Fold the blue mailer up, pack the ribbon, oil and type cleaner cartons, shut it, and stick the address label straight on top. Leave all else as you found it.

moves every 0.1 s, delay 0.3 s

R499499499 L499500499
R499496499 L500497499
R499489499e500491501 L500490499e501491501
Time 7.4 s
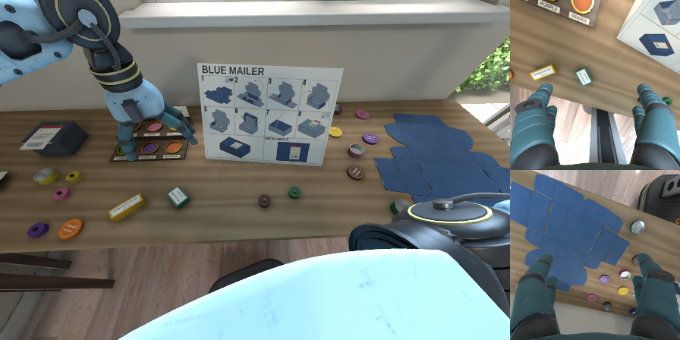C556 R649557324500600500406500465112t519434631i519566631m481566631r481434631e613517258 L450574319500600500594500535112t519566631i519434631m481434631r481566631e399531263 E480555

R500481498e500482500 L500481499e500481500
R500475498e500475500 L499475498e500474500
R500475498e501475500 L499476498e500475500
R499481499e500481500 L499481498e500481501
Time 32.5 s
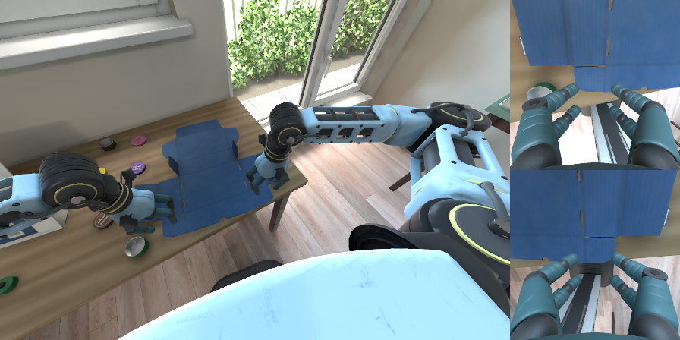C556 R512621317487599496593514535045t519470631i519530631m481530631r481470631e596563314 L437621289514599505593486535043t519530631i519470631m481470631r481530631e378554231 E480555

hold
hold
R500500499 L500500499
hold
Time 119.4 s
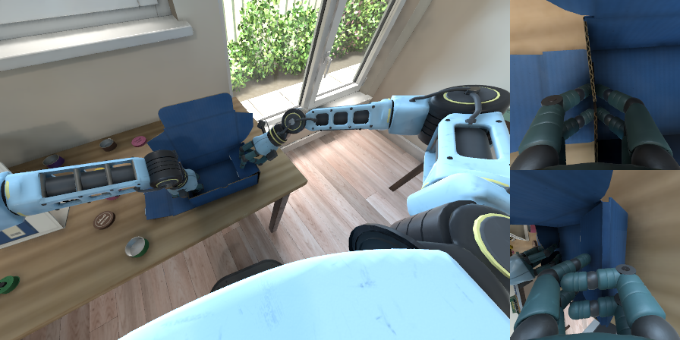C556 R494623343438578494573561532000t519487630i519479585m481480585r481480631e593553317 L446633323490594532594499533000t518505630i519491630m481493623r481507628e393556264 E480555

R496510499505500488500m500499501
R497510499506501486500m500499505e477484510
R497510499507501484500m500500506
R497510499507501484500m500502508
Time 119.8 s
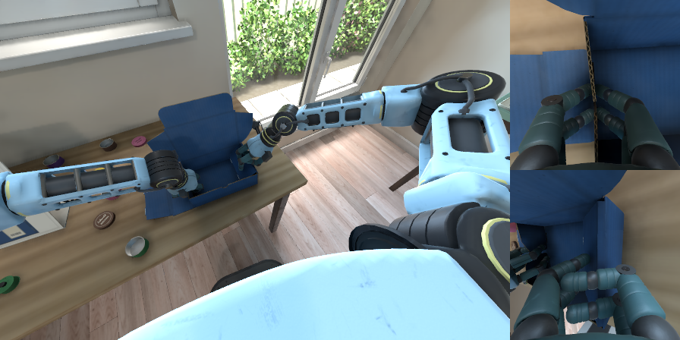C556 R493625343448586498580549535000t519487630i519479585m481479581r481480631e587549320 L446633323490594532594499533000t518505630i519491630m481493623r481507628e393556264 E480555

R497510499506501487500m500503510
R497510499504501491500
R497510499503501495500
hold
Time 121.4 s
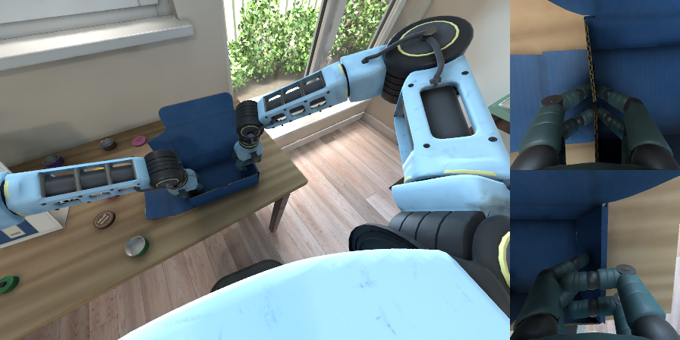C556 R496624344501598522591490541000t519486630i519479585m481478585r481479631e563535325 L446633323490594532594499533000t518505630i519491630m481493623r481508628e393556264 E480555

R505500502509500480500r500507499
R506500502508500482500r500507498
R505502502506500487500
R504505502e490509501
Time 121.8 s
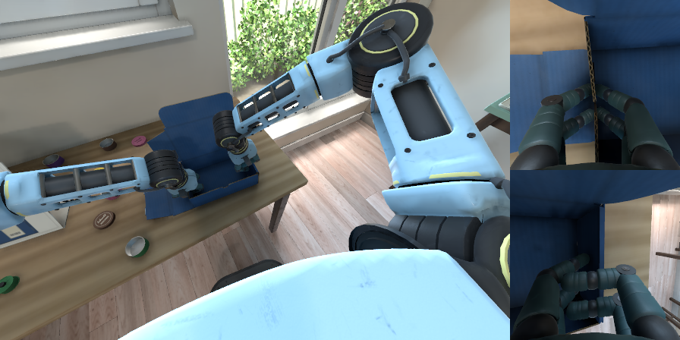C556 R498624345528590534584460537000t519485630i519479585m481478585r481480631e548532324 L447633323490594532594498533000t518505630i519491630m481493623r481508628e394555263 E480555

R504509502r500501500e500513504
R504511502r500501500e503515505
R504512502e502513504
R504512501
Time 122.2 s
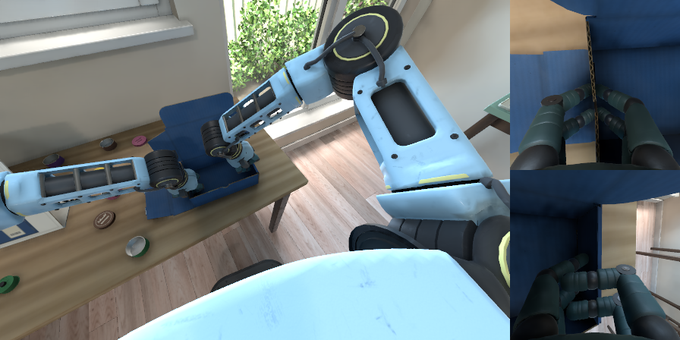C556 R499625345535586537580452535000t519485630i519479585m481478585r481481631e543534324 L447633323491594532594498534000t518505630i519491630m481494623r481508628e394556264 E480555

R504512501m500501500
R504513501
hold
Rm500498503
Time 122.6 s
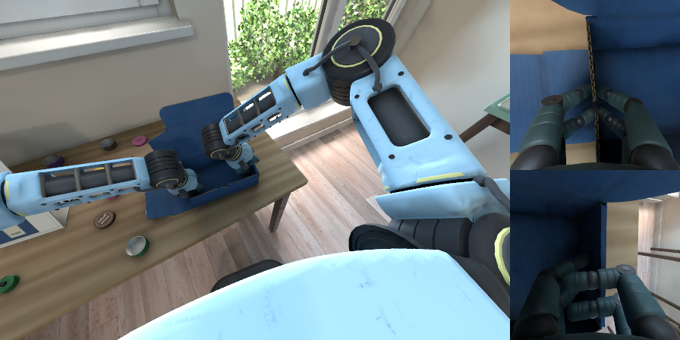C555 R498626346535586538580452536000t520487629i519479585m481479583r481480631e543537325 L447633324490594532594498534000t518505630i519491630m481494623r481508628e394556264 E480555

R504512501m500497503
R502512501m500496501
R501513500499501501500
R500513499m500495500
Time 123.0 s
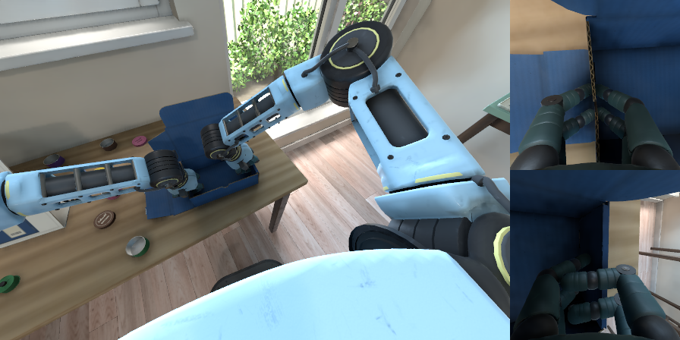C555 R498627346535586537580452536000t520487629i519479585m481480582r481480631e542538325 L446633324490594532594498534000t518505630i519491630m481494623r481508628e394556264 E480555

Rm500495499
R500513500500500501500
hold
hold
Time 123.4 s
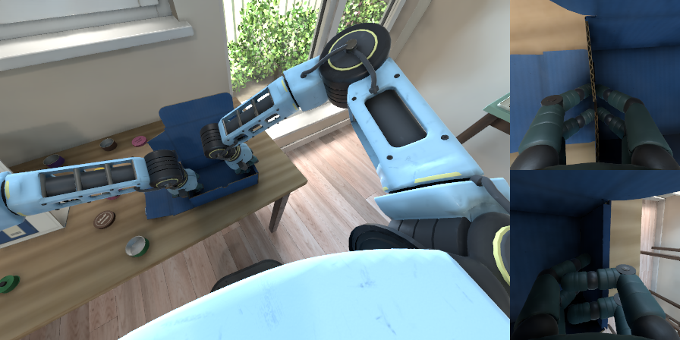C555 R497627345535587536580453536000t520488629i519479585m481480581r481481631e542538325 L446633324490594532594498534000t518505630i519491630m481494623r481508628e393556264 E480555

Rm500499505
Rm500498504
hold
R502512501m500497502 L499509500t501500500i500510496m500507496r500501502
Rm500495500r500499500 L499507500t501500500i500503499m500502499r500500501
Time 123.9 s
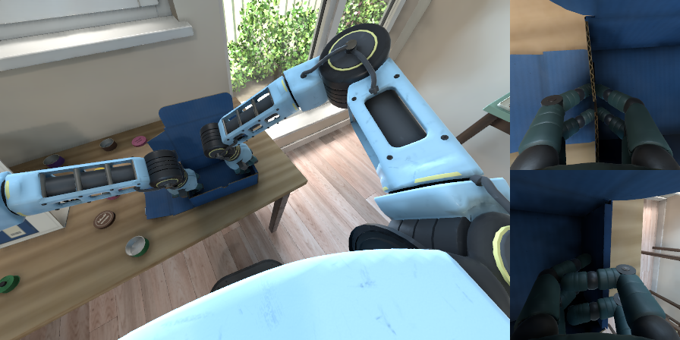C555 R497627345535587535580453536000t520488629i519479585m481481581r481481631e542538325 L446633324490594532594498534000t518505630i519491630m481494623r481508628e393556264 E480555

Rm500495499 L500504500t500501500i500499500m500499500r500501500
L501502501t499501499i500496500m500497500r500503500
Rm500495499 L504499502t499504499i500494500m500496500r500505500
L507498504500500501500t500521500i500480500m500477506r500522503
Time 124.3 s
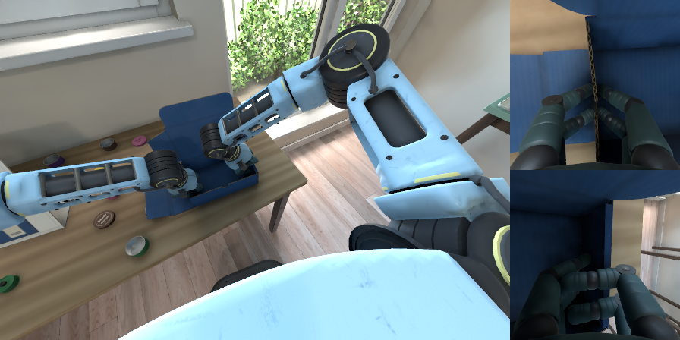C555 R497627345535587535580453536000t520488629i519479585m481480581r481480631e542538325 L446633323490594532594499534001t519508631i519491630m481492623r481508627e393556264 E480555

R501511500 L511498506t500531501i500470501m500458507r500540503
R501504499m500495499 L512499506t500531500i500470500m500462506r500534502
R499496498501500503500 L512500505t500520500i500480500m500477502r500526500
R494489497500500508500 L508499503r500516499
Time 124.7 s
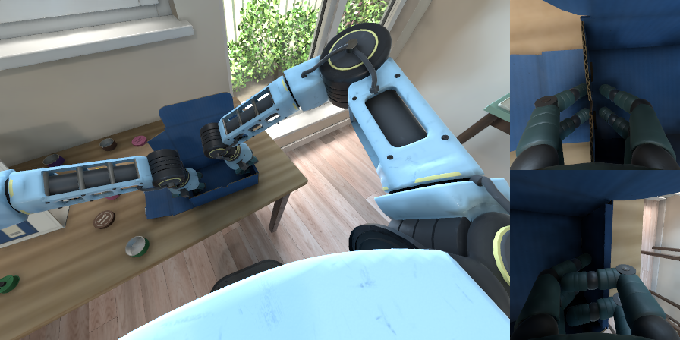C556 R497627345535587535580453536000t520488629i519479585m481480580r481480631e542538325 L448632324489594532594500534034t518525631i519475631m481474629r481525630e395555266 E480555

R490484495498500514500m500502507 L503497501m500496500r500503500
R487488493497500519500m500503506 L496494497r500497501
R486496494497500522500r500501500 L491491494m500502501e493493493
R486504495498500524500m500501501 L490486495499499500500m500504501e492490492
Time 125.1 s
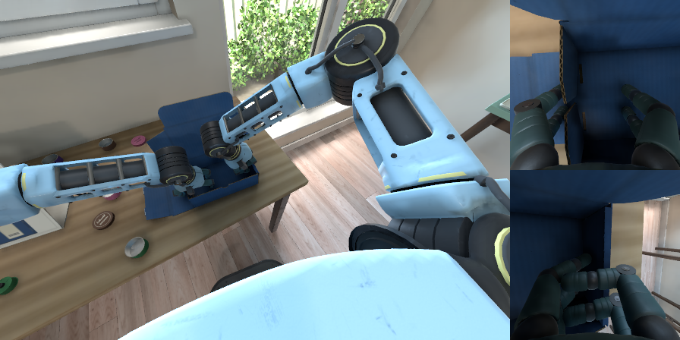C556 R496624343528589535584459537000t519488629i519479585m481476580r481479631e546535323 L451632324489594531594500534073t518545631i519456631m481451631r481550630e398555266 E480555

R486507496498500524500 L492483496498498499500m500504500r500498500e495489494
R486508495498499524500 L494481498m500503500
R486507495498499524500e529513502 L495480499498498499500
R486506496499499524500e527511501 L495478499498498499500
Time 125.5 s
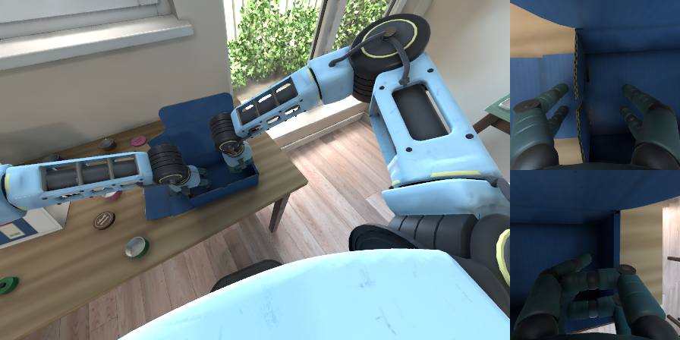C556 R490624342504595532591484538000t519488629i519479585m481479585r481480631e556536325 L448628323489594531594500535073t518545631i519455631m481453631r481546631e395553264 E480555

R487507496499499524500 L495479499497497499500
R488511496499499522500 L495480498497497499500
R489514497498499520500 L495480499497497499500
R493516497499500513500 L495480498497497499500
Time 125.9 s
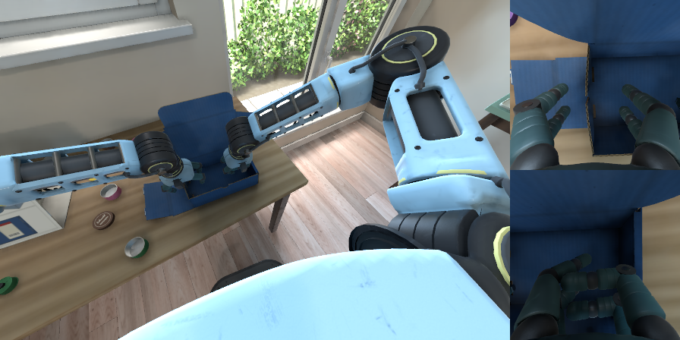C556 R484627341473592530591514539000t519488629i519479585m481479585r481480631e565540325 L446619323490596528593499537073t518545631i519455631m481455631r481545631e393548262 E480555

R497517498 L495480499
R499517499500500502500 L497486499498499500500
R500517499
R500512499
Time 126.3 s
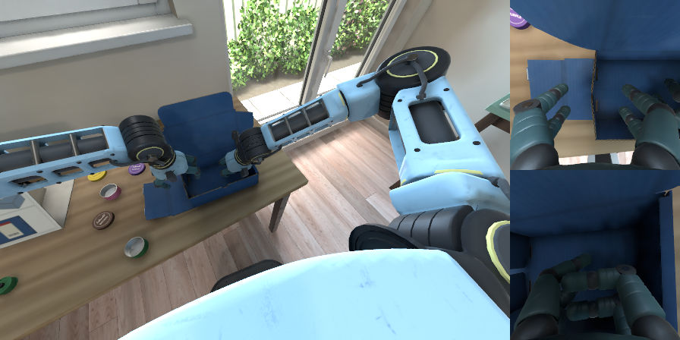C556 R481631340460587529588527539000t519488629i519479585m481479585r481480631e570546325 L444613323490596525592499540073t518545631i519455631m481455631r481545631e392546260 E480555

Rr500499501
R501510499r500499502
Rr500503502
Rr500506502
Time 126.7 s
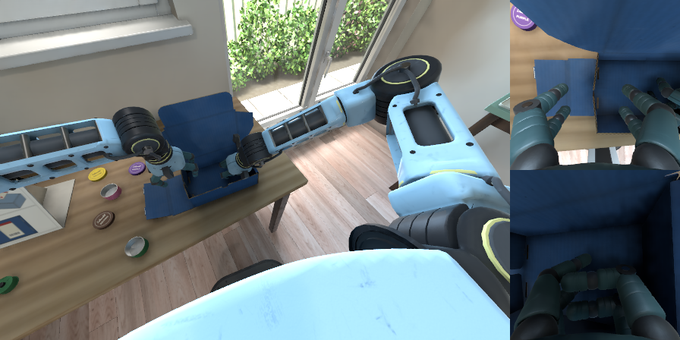C556 R480633341458586528587529539000t519488629i519479585m481479585r481480630e570549326 L444611323490597524592500540073t518545631i519455631m481455631r481545631e392545261 E480555

L497499498501500499500
L484497493504499493500
L468494485507499487500
L453496479509499482500
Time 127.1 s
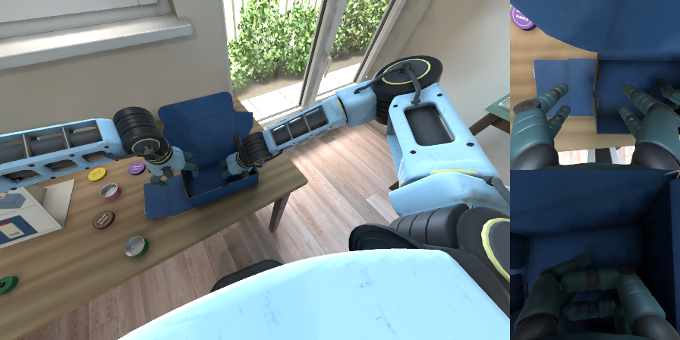C556 R480633340458586528587530539000t519488629i519479585m481479585r481481631e570549326 L443611323490597524592499540073t518545631i519455631m481455631r481545631e392545261 E480555

L446500475510500481500
Rr500505502 L448511477508500483500
Rr500504502 L455521480505500486500
Rr500502502 L471533488500501490500
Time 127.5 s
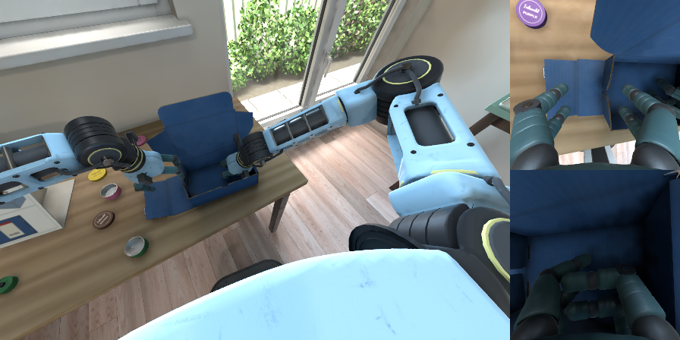C556 R480633341458586528587530539000t519488629i519479585m481479585r481482631e570549326 L431610317507594533589479540073t518545631i519455631m481455631r481545631e380549240 E480555

Rr500500502 L485539495497501494500e499510492
Rr500498501 L498540500495502497500e501506510
Rr500497501 L506536503495501499500
Rr500496501 L514523506496501501500
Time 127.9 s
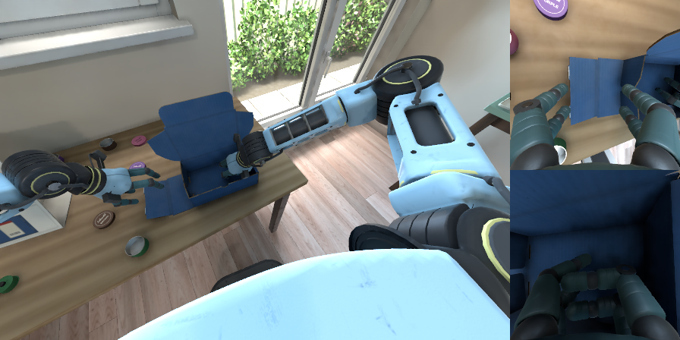C556 R480633341458586528587530539000t519488629i519479585m481479585r481482631e570549327 L419619312520591536586466538073t518545631i519455631m481455631r481545631e377555225 E480555

Rr500495502 L520509509497500505500
L524497510499499511500
Rr500497503 L527492511501498516500
Rr500499502 L526492511500498519500
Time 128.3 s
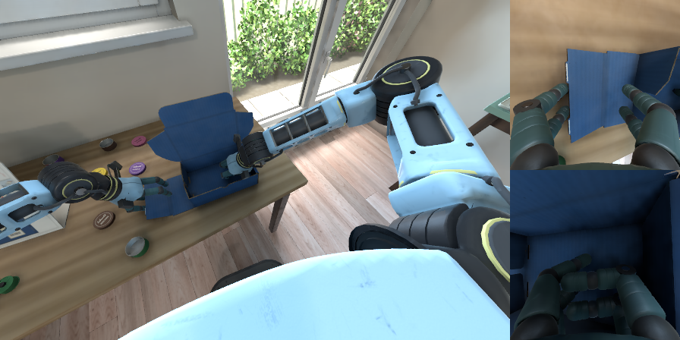C556 R480634341458586528587530539000t519488629i519479585m481479585r481480630e570549326 L423629314520593531586468539074t518545631i519455631m481455631r481545631e378557232 E480555

Rr500501502 L524494510497499521500
Rr500503502 L521495510494500521500
Rr500505502 L520494509492500521500
Rr500506502 L519491509491500520500i500502500
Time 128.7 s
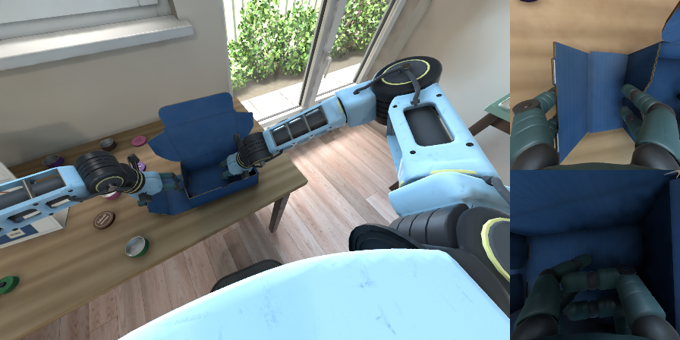C556 R480634341458586528587530539000t519488629i519479585m481479585r481481630e570549326 L432627318497596529591490541075t518545631i519454631m481455631r481545631e382555246 E480555

L518489508491500520500e538485547
Rr500504502 L519487509491500519500e540486543
Rr500502502 L521485509493500516500t501500500
Rr500500502 L522483510497500507500i500503500
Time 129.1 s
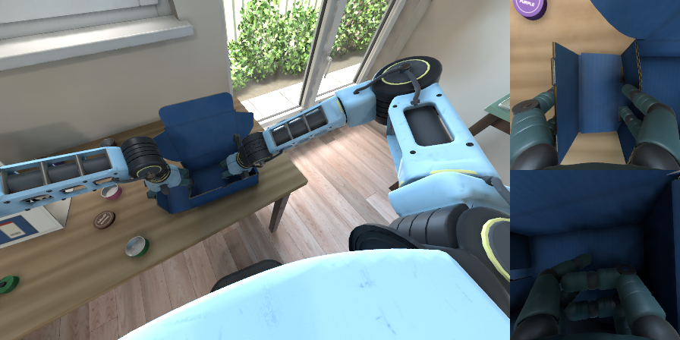C556 R480633341458586528587530539000t519488629i519479585m481479585r481482631e570549326 L437624320477595520590513541075t518545631i519454631m481455631r481545631e393551262 E480555

Rr500499502 L522482509501500497500
Rr500498502 L521483509504500489500t500501500
Rr500497501 L520484509506500485500i500503500m500503500
Rr500497501 L520486509507500484500m500504500
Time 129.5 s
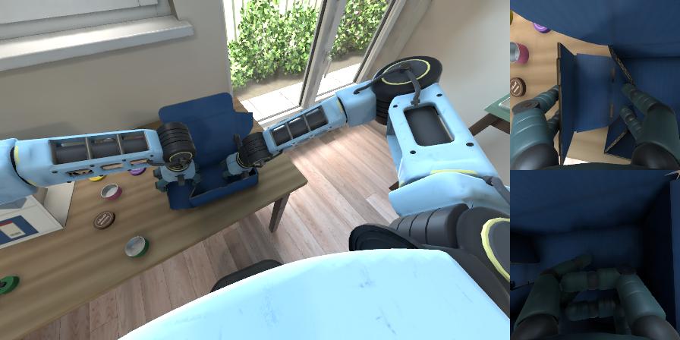C556 R480633340458586527587530539000t519488629i519479585m481479585r481481631e570549326 L444618323468593516588524540074t519545631i519454631m481452631r481545631e402548271 E480555

Rr500497501 L521488510507500484500i500501500m500505500
L523492510505500488500i500499500m500506500
L523497510503500493500m500507500
Rr500500502 L517500507m500506501
